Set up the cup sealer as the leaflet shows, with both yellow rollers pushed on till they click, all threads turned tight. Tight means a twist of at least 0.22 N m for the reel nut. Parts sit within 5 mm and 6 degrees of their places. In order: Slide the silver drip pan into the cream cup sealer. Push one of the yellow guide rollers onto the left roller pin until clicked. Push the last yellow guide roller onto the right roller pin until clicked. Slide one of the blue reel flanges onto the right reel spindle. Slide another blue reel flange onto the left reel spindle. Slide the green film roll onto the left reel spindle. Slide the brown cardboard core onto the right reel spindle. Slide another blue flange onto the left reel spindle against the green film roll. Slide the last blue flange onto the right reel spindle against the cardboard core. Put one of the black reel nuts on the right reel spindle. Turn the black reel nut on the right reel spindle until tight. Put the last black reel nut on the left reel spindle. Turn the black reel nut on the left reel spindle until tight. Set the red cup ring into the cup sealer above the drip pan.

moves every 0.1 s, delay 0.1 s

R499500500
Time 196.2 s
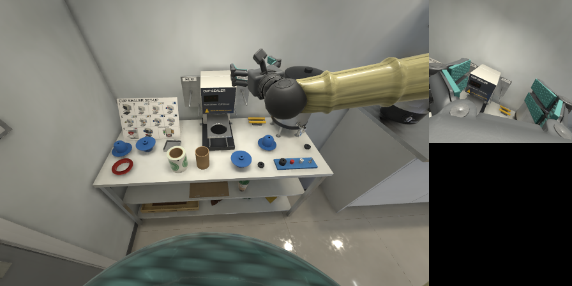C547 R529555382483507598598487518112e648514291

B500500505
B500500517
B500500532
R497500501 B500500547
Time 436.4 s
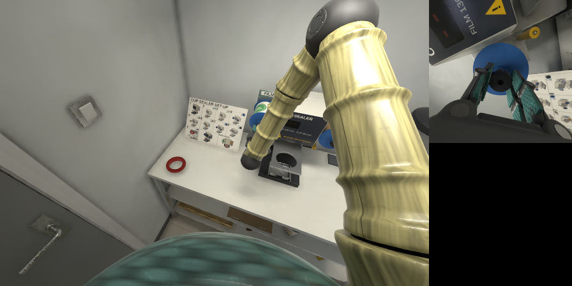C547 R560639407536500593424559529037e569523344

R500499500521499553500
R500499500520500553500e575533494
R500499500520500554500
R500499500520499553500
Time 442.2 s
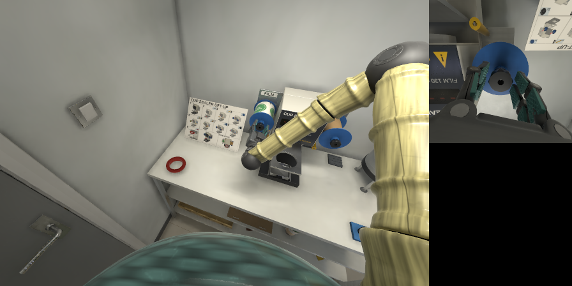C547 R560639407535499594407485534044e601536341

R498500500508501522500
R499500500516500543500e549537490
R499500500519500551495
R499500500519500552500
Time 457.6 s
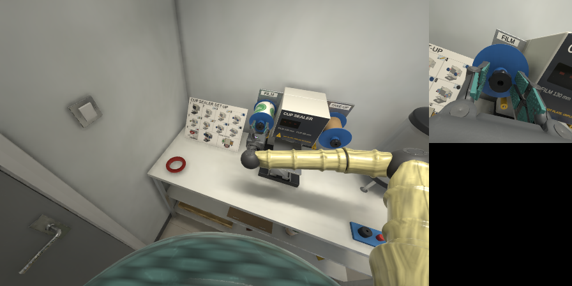C547 R559639408535499594590472466054e646597319

R500499500480501450500
R499500500481501451500
R499500500481501451500
R499499500480501450500
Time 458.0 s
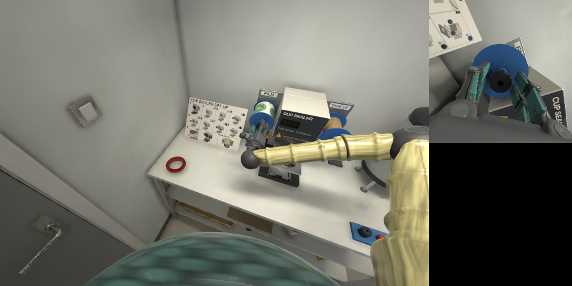C547 R559640408535499594541410484054e639579327

R499499500480501450500
R498499500480501451500
R498500500480501451500e469457516
R498500500480501450500
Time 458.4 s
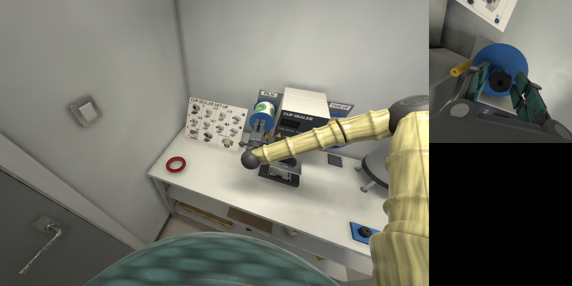C547 R559639408535499594466407512054e627560334

R499500500481501450500
R498499500481501450500
R498499500482501454481
R498500500488501472500
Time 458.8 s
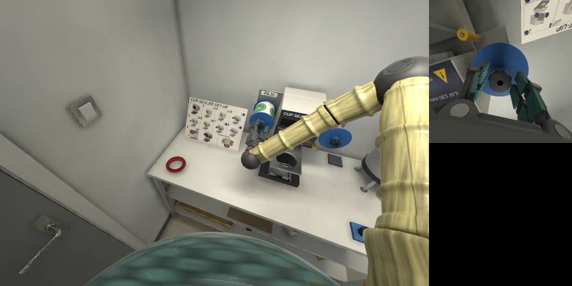C547 R559639408535499594413463532054e606540341

R499500500497501496500
R497500500508500522500e527520495
R498500500516500542500
R498500500519500550500
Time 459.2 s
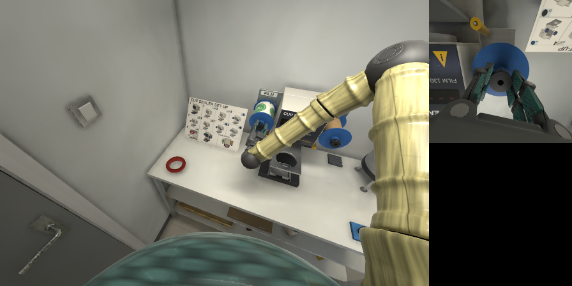C547 R560639408536499593416456532038e614547339

R497500501519499552500
R497499501520499552500
R498499500520499551500
R498499500520499551500
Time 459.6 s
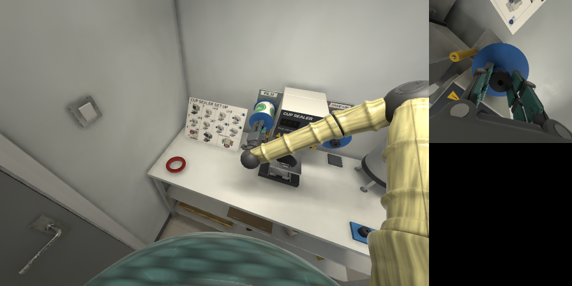C547 R559639408536500593482402507038e631566332

R498499500520499552500e528549481
R498499500520499551500
R498499500520499550500
R498499500520499550500
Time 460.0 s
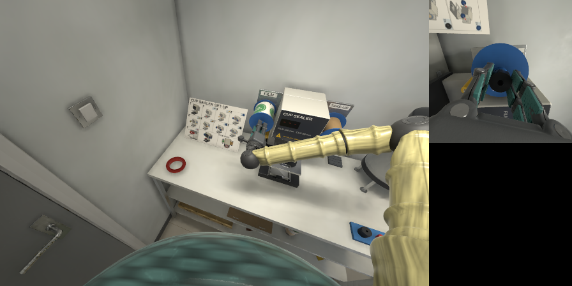C547 R559640408536500593556420478038e642587324

R498499500520499551500
R499499500520499550500
R499499500520499550500
R499499500519499550500e507537483
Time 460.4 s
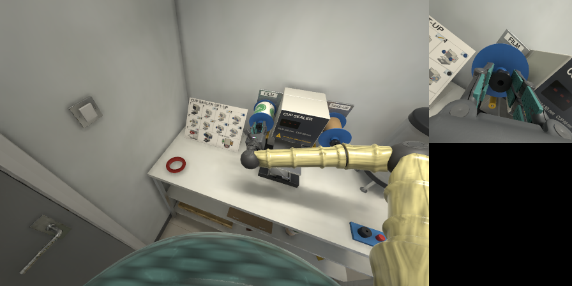C547 R559640408536500593592481465038e647603317

R499499500519499550500
R499499500520499550500
R499499500520500550500
R499499500520500550500
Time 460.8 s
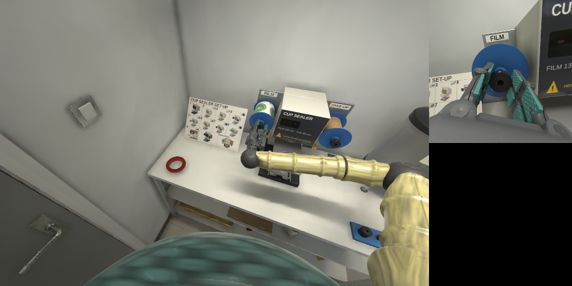C547 R559639408536500593575560471038e648618310

R499499500519500546500
R499499500512500528500
hold
R499499500501499501500
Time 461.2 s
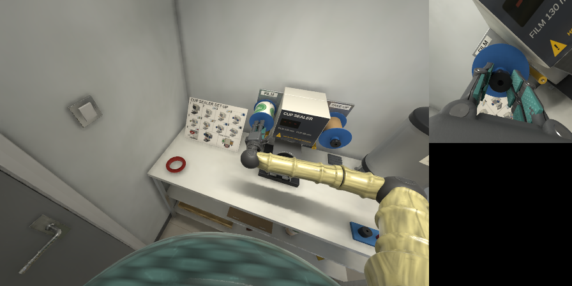C547 R559639408536500593532594488038e648625306

hold
hold
R499499500500500499516
R499499500499500494500
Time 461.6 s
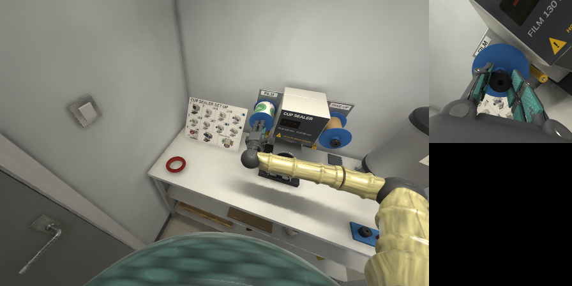C547 R559639408536500593531594488038e648625306

R499500500492500477500
R499501500484500459500e501477511
R500500500481500452500
R500500500481500451500
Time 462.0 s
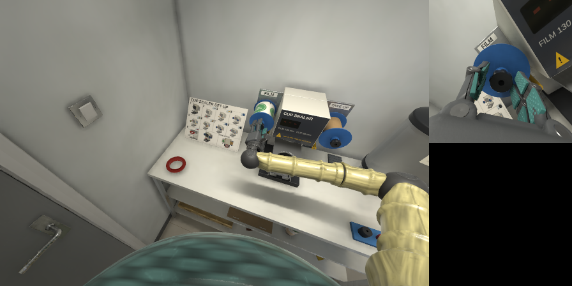C547 R559639408535500594574561472054e649616310

R500499500481501451500
R499499500481501450500
R499500500480501451500
R499500500480501451500
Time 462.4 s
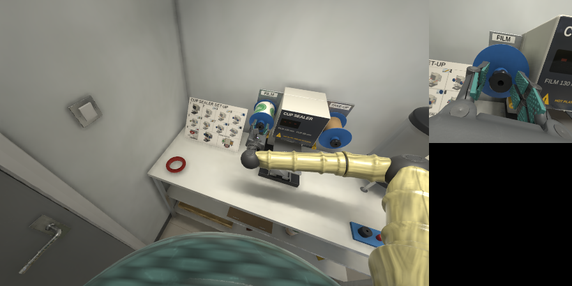C547 R559639408536499593593495464054e647601317

R499499500480500451500e492467514
R499499500481500451500
R499500500481501451500
R499499501481501451500
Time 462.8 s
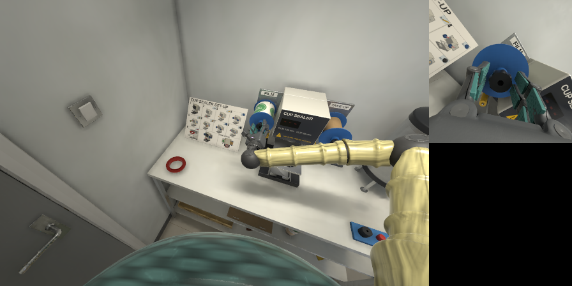C547 R559639408535499594553418479054e642586324

R499499500480501450500
R499499500480501451500
R499500500481501452500
R499500500481501451500
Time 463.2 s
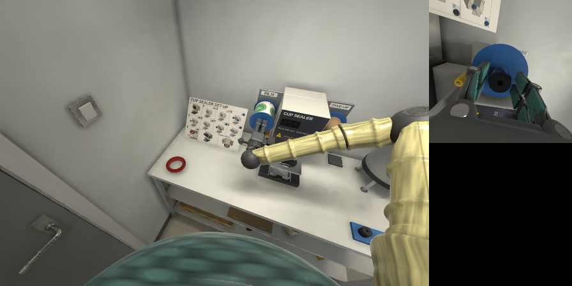C547 R559639408535499594490401503054e632566332

R498500500480501451500e466457516
R498499500480501451500
R498499499480501451500
R498500500482501455477
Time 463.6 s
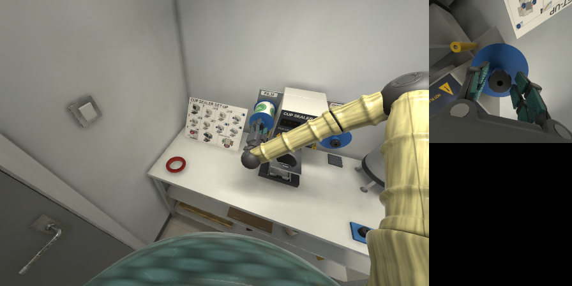C547 R560639408535499594425440527054e615547339

R498500500489501472500
R499500500498501495500
R498500500508500522500e524521495
R498500500516500542500
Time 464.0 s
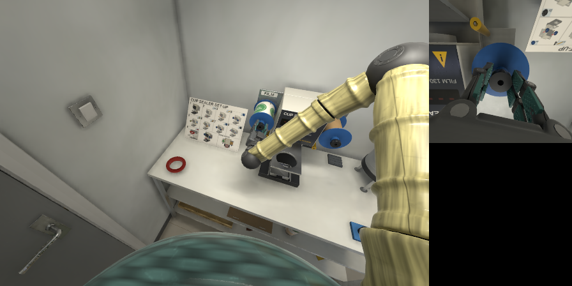C547 R560639408536499593415459532039e611544339

R498499500519500551500
R498499500519499552500
R498499500520499551500e540550482
R498499500519499550500
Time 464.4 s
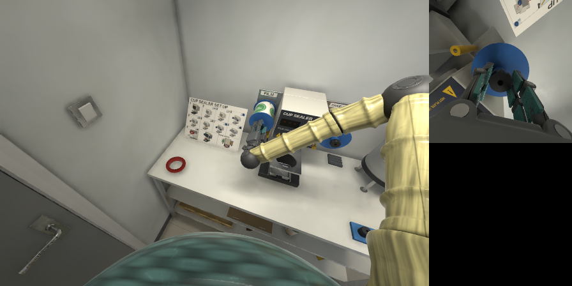C547 R559639408536500593462409515039e630564332

R498499500519499550500
R498499500520499550490
R498499500520499550500
R498499500519499550500
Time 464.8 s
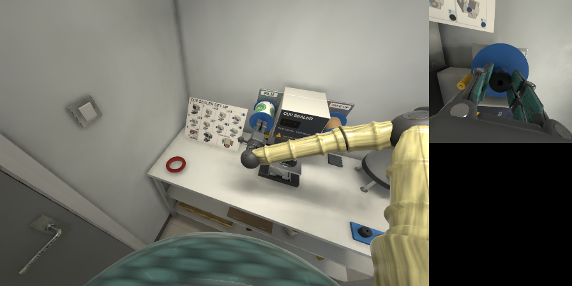C547 R559639408536500593545413482038e641583325

R499500500519499550500
R499500500519499550500
R499500500519499549500e510540482
R499500500519499547500
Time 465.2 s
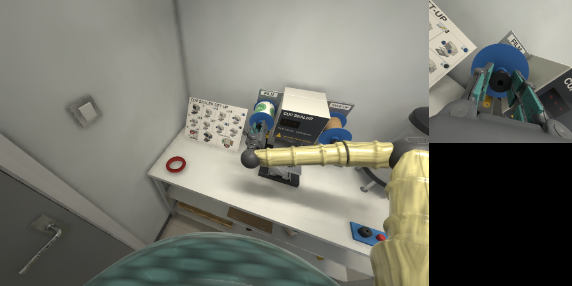C547 R559639408536500593588467466038e647601317

R499500500514499534500
R499500500508499520500
R498500501506499514500
R498500500505499513500
